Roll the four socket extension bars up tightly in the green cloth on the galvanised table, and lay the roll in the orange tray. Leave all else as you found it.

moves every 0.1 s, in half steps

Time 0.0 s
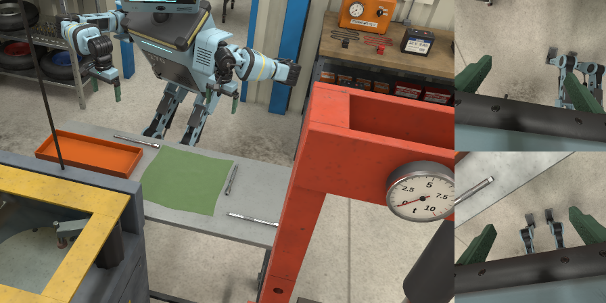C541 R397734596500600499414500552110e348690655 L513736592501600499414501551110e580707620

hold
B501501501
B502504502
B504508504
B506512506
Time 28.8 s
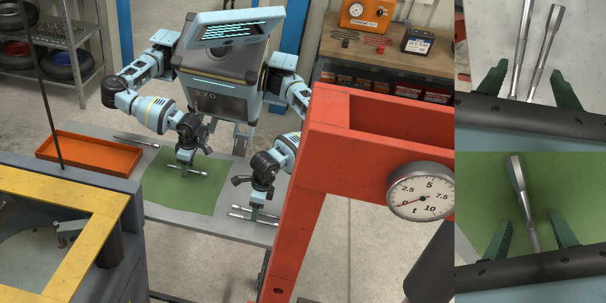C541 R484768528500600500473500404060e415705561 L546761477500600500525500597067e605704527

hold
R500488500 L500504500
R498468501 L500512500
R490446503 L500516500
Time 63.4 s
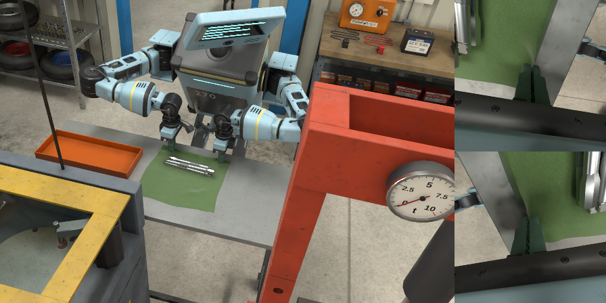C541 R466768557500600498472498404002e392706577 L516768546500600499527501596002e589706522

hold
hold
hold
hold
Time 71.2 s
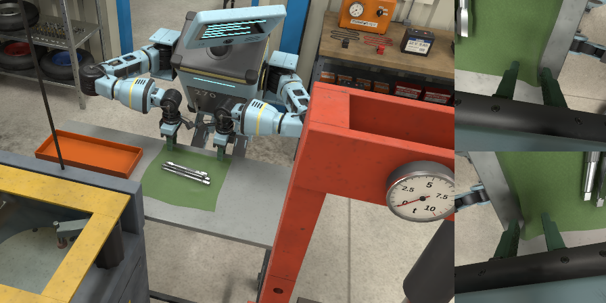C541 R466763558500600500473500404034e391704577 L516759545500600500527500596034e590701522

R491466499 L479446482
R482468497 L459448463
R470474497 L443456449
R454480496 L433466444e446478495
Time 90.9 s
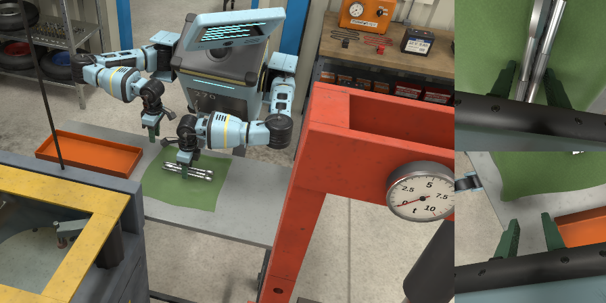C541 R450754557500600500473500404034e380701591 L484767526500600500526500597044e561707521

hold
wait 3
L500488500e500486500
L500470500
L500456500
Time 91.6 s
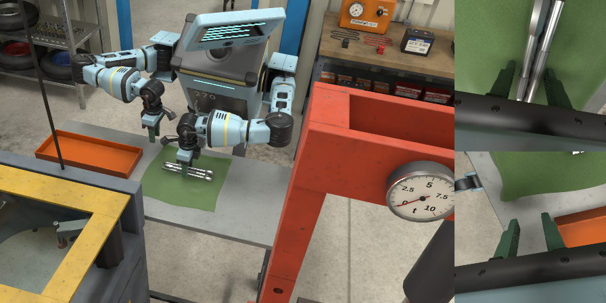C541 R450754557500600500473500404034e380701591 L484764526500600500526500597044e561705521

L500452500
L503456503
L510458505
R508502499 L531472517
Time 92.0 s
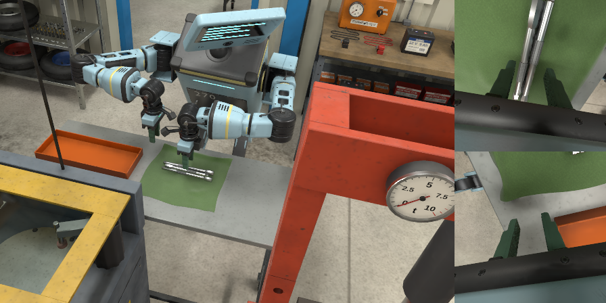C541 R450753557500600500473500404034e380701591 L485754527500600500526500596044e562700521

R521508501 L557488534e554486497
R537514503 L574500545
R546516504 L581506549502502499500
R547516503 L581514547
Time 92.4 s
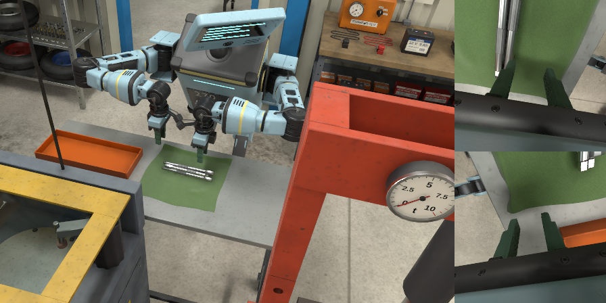C541 R457756557500600500473500404034e385702585 L500753536500600499527501596044e576699521

R547516502 L578522546
R540514502 L568524541
R530512503e525500475 L550518530
R517508501e513494487 L529510518
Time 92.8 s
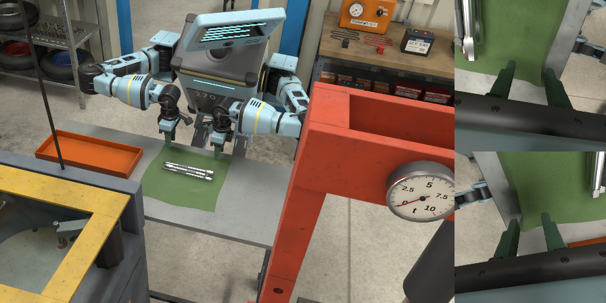C541 R466759558500600500473500404034e391703578 L514758544500600499527501596044e588702522

Re503496497 L511504507502500499500
R500500500
L500502500
hold
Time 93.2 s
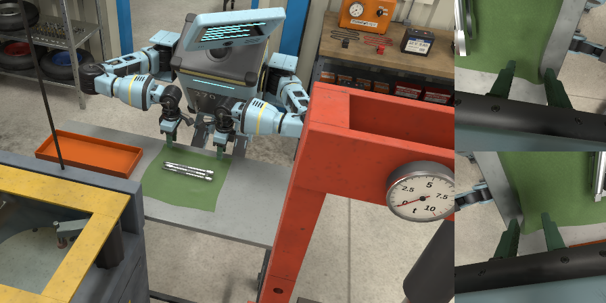C541 R466760558500600500473500404034e391703577 L516758545500600500527500596044e590702522

hold
R501512502500500500510 L501514504
R499526504 L502526508
R499530504 L501530508
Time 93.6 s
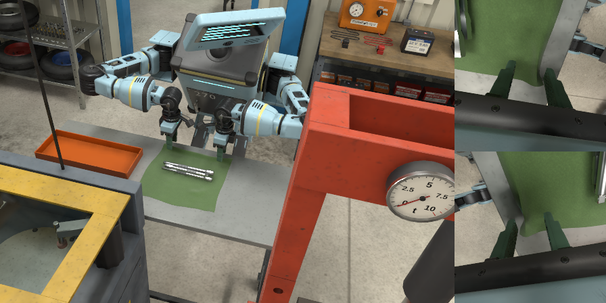C541 R466761558500600500473500404041e391705577 L516760545500600500527500596044e590704522

R499526503 L499528504
R501524502 L501526502e500508500
R500520500 L501522502
R500512500 L500514500
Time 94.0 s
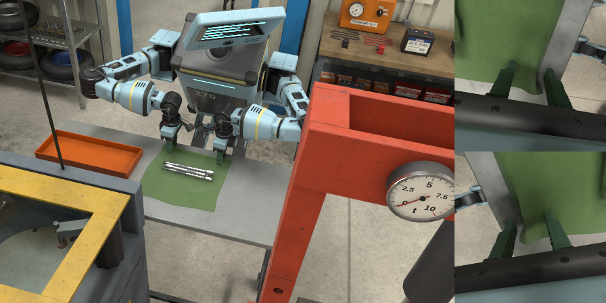C541 R466767558500600500473500404044e391707577 L516767546500600500527500596044e589706522

R500506500
hold
hold
R500500500500500500460 L502500499500500500460
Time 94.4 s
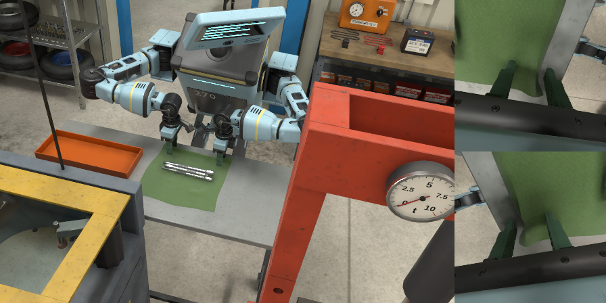C541 R466768558500600500473500404044e391708577 L516767546500600500527500596043e589706522

R498500501500500500460 L502500499500500500460
R498500501500500500460 L502500499500500500463
hold
hold
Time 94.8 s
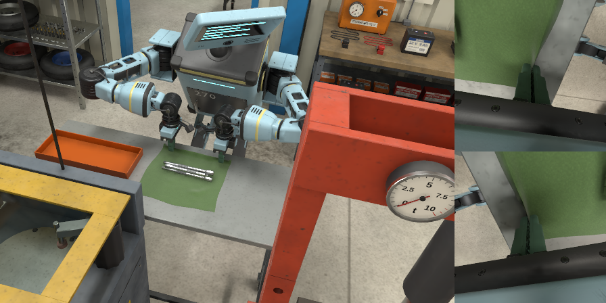C541 R466768558500600500473500404002e391708577 L516767546500600500527500596002e590706522

hold
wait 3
R498476488 L496476489
R496454476 L492450475
R494442468 L489438466
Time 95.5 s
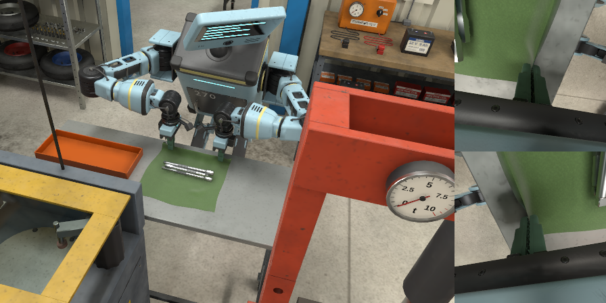C541 R466763556500600500473500404002e391705577 L515762544500600500527500596002e590704522

R491440461 L486436458
R488446451 L485440446
R484454444 L482450439
R481468437 L482466430e489480499
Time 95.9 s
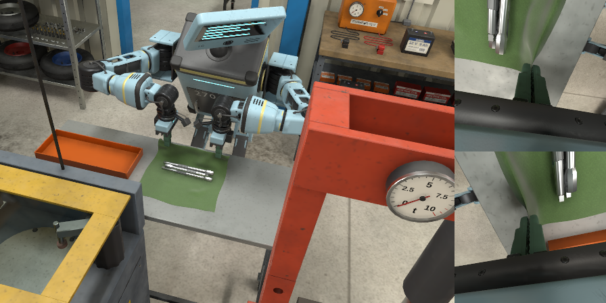C541 R464752547500600500473500404002e392700577 L513750534500600500527500596002e589698522

R480482431e511488490 L480482426498500501500e484488501
R482502430 L480504426e480506496
R483518434 L482524430e477512495
R485532448 L486536444e482516495
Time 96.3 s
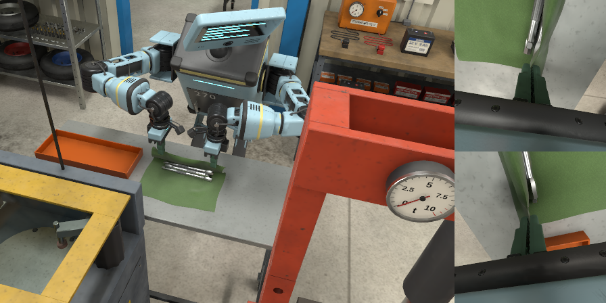C541 R459751531500600501473501404002e395700574 L508749517500600501527499596002e585698522

R488534462 L489536459e486518496
R491536473 L493538471e491522497
R494532481 L495536478
R498518488 L498520486498500501500
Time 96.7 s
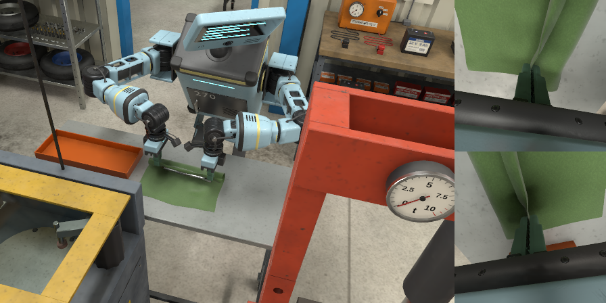C541 R457758524500600500473500404002e396703573 L506757510500600501527500596002e582702521

hold
R500500500 L500500500
hold
hold
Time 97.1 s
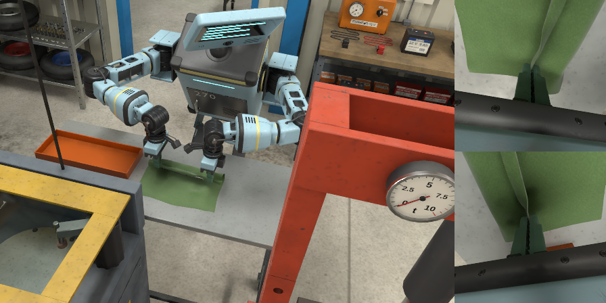C541 R457759524500600500473500404002e397704572 L506758509500600500527500596002e582703521

R499500496500502500531 L499500496500500500531
R497500490 L497498490
R494498481 L494498481
R490498470 L491498473
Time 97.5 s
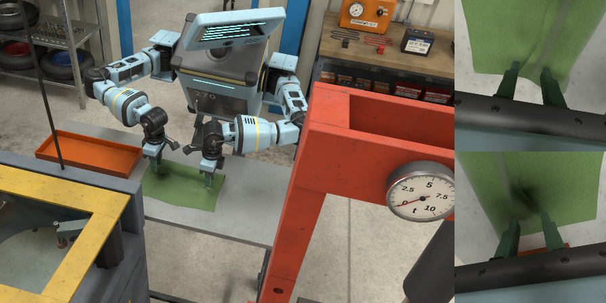C541 R456759521500600500472500404033e397704572 L505758506500600500527500596033e581703521

R488500456 L490500461
R486502446 L488502451
R482502430 L483502436
R479504423 L481504428
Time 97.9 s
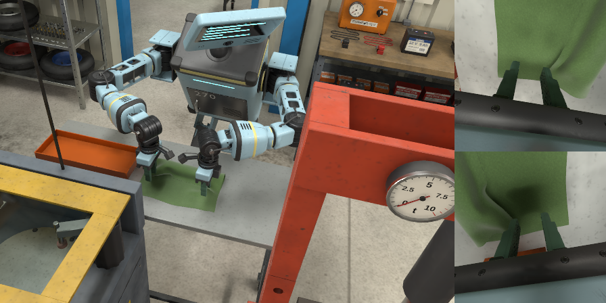C541 R452759507500600500472501404033e402705568 L501758494499600501527499596033e576704520

R480504433e536498476 L483504436497500499500e458498499
R486502452e528494482 L487504454
R492498475 L494500477
R498500492
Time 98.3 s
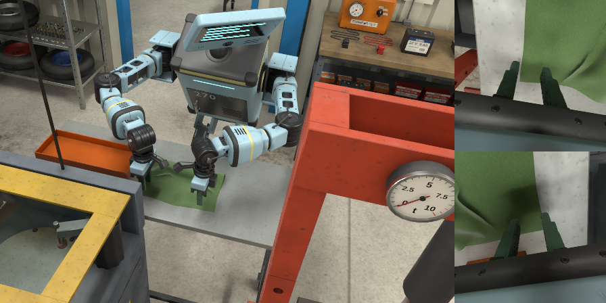C541 R450759499500600500472501404033e408705564 L499759486500600500527500596033e569704520

L500500500
hold
R500504500 L500504500
R497524499 L498524501502500499500
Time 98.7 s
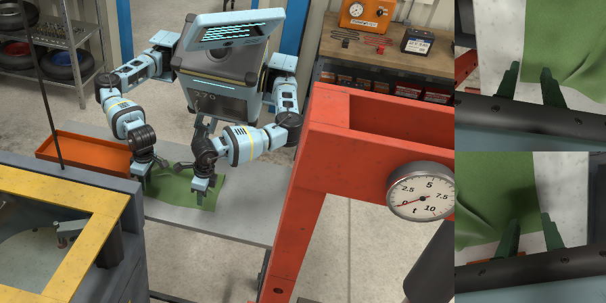C541 R450760498500600500472500404033e409705564 L499759486500600500527500596033e569704520

R495544497502500499500 L498544501
R497548497 L498548501
R499538498 L500536500
R500520500 L500520500
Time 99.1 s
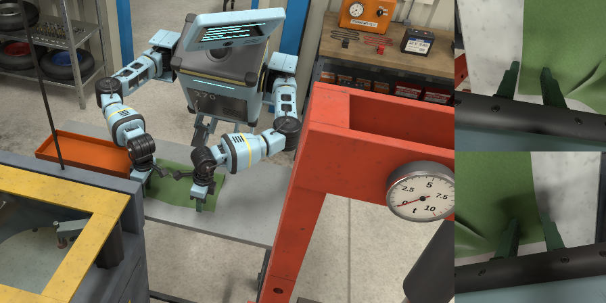C541 R449768498500600500472501404033e409709564 L499767486500600501527499596033e568709520

L500510500
hold
hold
R499510503502500499490 L500510500500500500490
R499510504502500499490 L501508502500500500490
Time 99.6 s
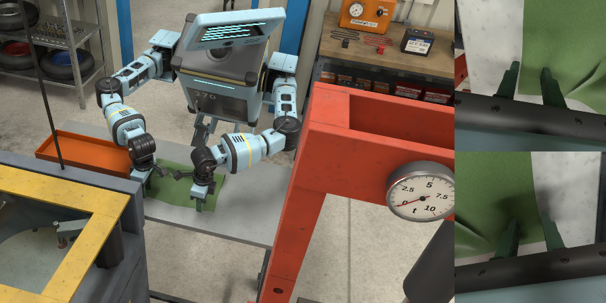C541 R449768498500600500473500404030e409710564 L499767486500600501527499596027e568709520

R501510504502500499490 L503508501500500500490
R501510502502500499490 L502508499500500500490
R500510500502500499490 L501508497500500500491
R497508499502500499493 L499508496500500500494
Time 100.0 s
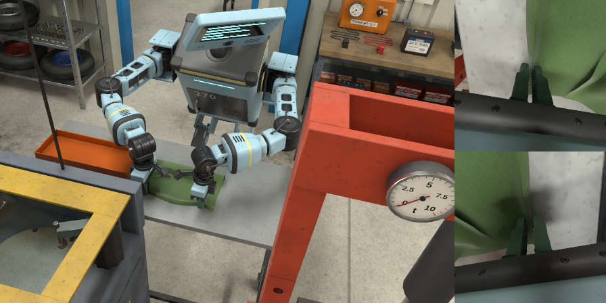C541 R449768499500600500473500404011e409710564 L499767487500600501527499596007e568709520

R497504499502500499494 L499504496
R499500498 L501500497499500498495
hold
hold
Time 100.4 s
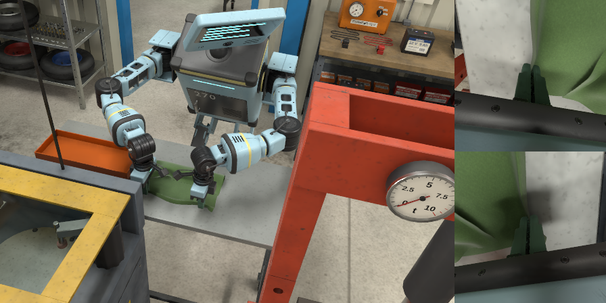C541 R449768498501600501473501404002e409710564 L499767487501600501527499596002e568709520

hold
R503476510 L502478508
R507452521 L506454519e521470501
R510436530 L509438529e526462502
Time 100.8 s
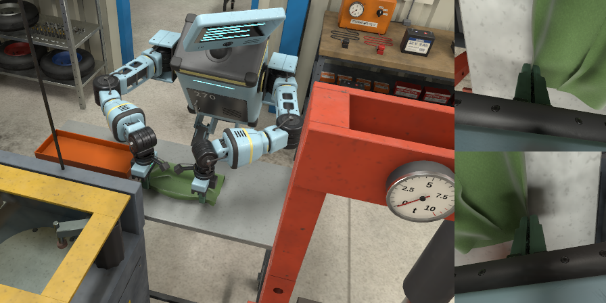C541 R450761501500600501473501404002e407707565 L500761489500600500527500596002e570706520

R512434536 L509438535e524464503
R513436540 L510440539
R513442546500500500500e478464518 L512444544503500501500
R516450556 L513452553
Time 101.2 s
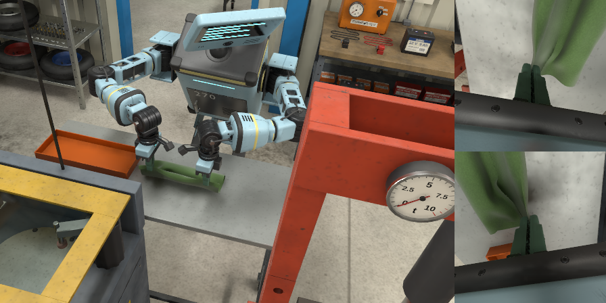C541 R453749509500600500473501404002e403700568 L502749497500600500528500596002e576699521

R519460563 L515462560
R520472569 L517472564
R519482572 L517484566
R519496572e478494518 L518496568e527492504
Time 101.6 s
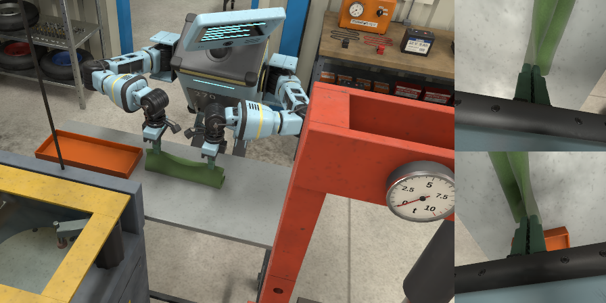C541 R457742526500600500473500404002e397696573 L506743513500600500528500596002e582696521

R521512571e482496516 L518510570e525496505
R520528567 L519526565e524504503
R518540561500500500500 L517540558
R514554548 L512550544
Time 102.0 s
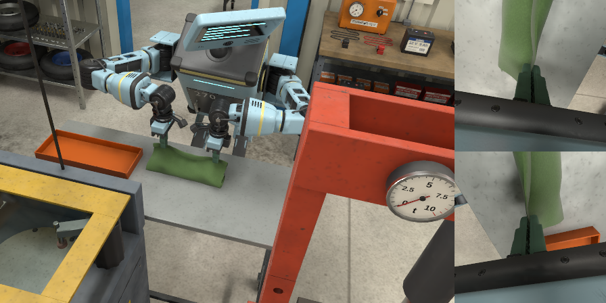C541 R462749540500600500473500404002e393698576 L510749526500600500527500596002e587697522

R509560535 L509556533500500500500
R504558520 L504554518
R502550506 L501548504
R499544498 L501542496
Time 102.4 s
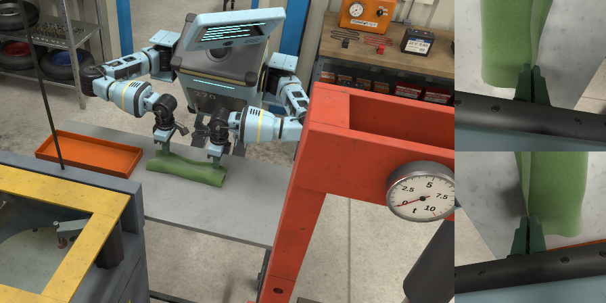C541 R462761544500600500473500404002e392704576 L511761529500600500527500596002e588703522

R500538494 L500536494
R499524496 L499522496
L499510498
hold
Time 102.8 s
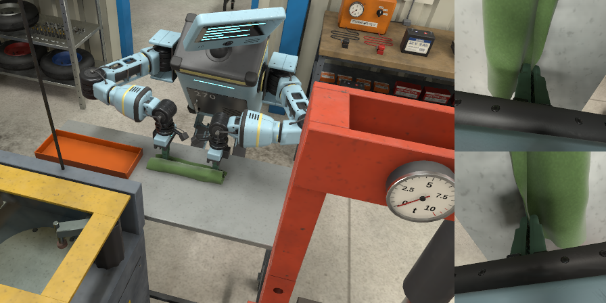C541 R462765543500600500473500404002e392707576 L511764528500600500527500596002e588706522

L502504499
hold
hold
hold
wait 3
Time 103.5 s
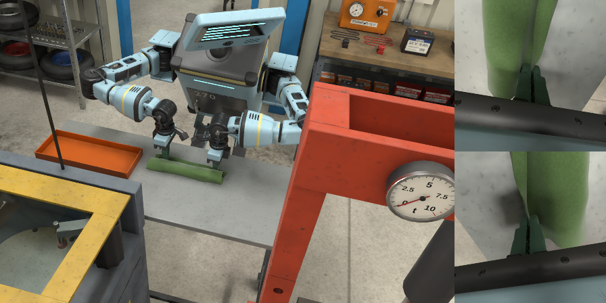C541 R462765543500600500473500404002e392707576 L511764528499600500528500596002e588706522

R501500504500500500524 L501502504500500500524
R503500510 L503502510
R506500519e502492499 L506502519
R509496527 L509496527e503490501
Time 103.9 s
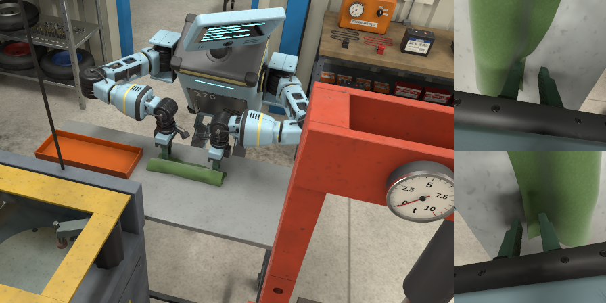C541 R463765546500600500473500404026e392707576 L512765531499600500528500596026e589706522

R513476521 L514478525
R517454507 L521458518
R525442486 L531442505
R533440466 L539432491
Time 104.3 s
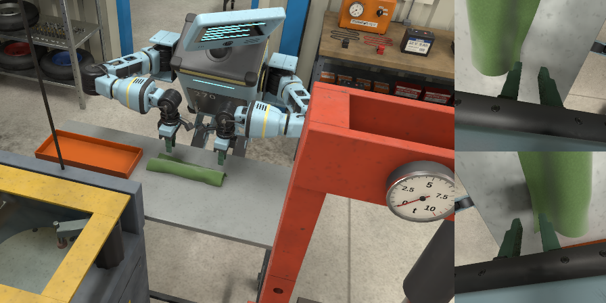C541 R468755546500600500473500404026e394702575 L517755534499600499528501596026e593701523

R542458448 L551438477
R549480436 L563448467
R551496431 L572458462
R549500431e564496463 L572464462e566488535
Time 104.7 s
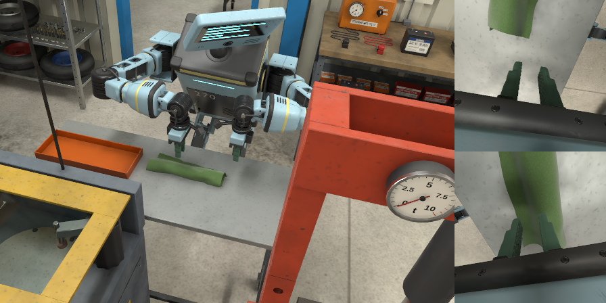C541 R478751532500600501473501404026e406700566 L532744527499600500528500596026e607697528

R541500445e553494470 L557472469e549490526
R529500459 L539480479e531494519
R514500479 L520488489
R504500492 L505496496
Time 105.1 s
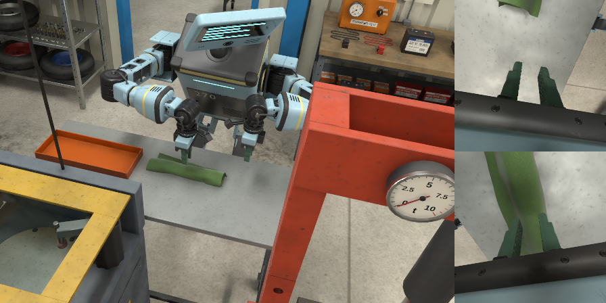C541 R484751525500600500473500404026e415699561 L539740523500600500528500596026e615695533

hold
R500500500
R500500500500500500540
R500500500500500500540
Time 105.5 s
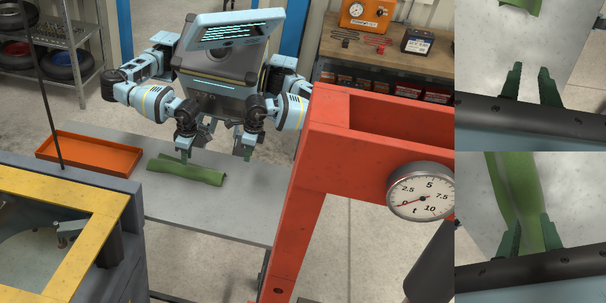C541 R484751525500600500473500404038e415699561 L539740523500600500528500596026e615695533

R500500500500500500540
R500500500500500500539
hold
hold
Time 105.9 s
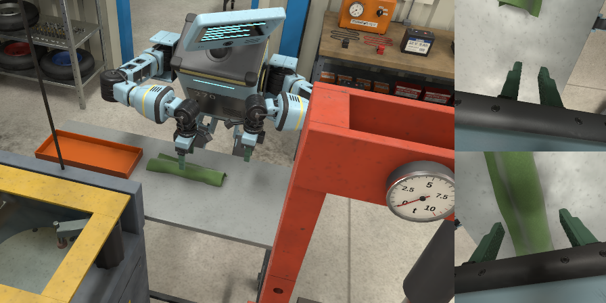C541 R483751525500600500473500404084e415699561 L539740523500600500528500596026e615695533

R500502500
R500510500
R498522501
R498536501
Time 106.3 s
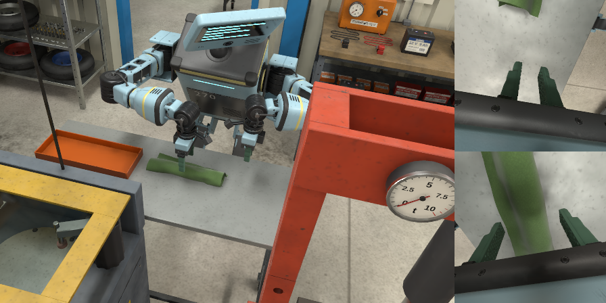C541 R483754525500600500473500404084e415700561 L539740523500600500528500596026e615696533

R500544500
R500548500
R501548502
R500546500
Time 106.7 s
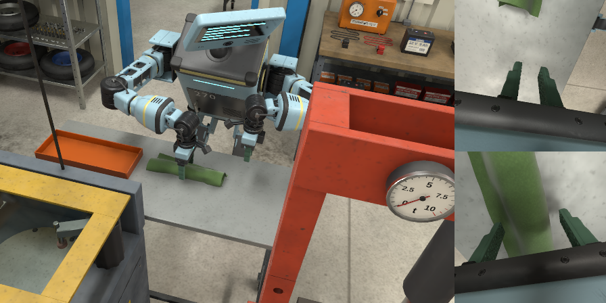C541 R483763525500600500473500404084e415706561 L539740523500600500528500596026e615695533

R500538500
R500522500
hold
R500504500
Re500494500
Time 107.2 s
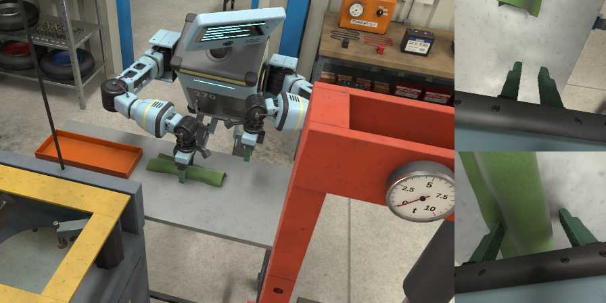C541 R483768525500600501473501404084e415709561 L539740523500600500528500596026e615695533

hold
hold
hold
hold
R500500500498500501460
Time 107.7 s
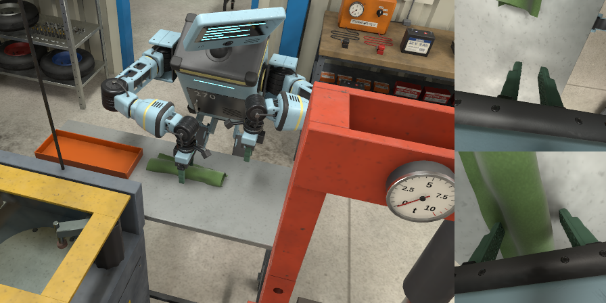C541 R483768525500600501473501404084e415708561 L539740523500600500528500596026e615695533

R500498500498500501460
R500498500498500501460
R500498500500500500460
R500500500500500500490
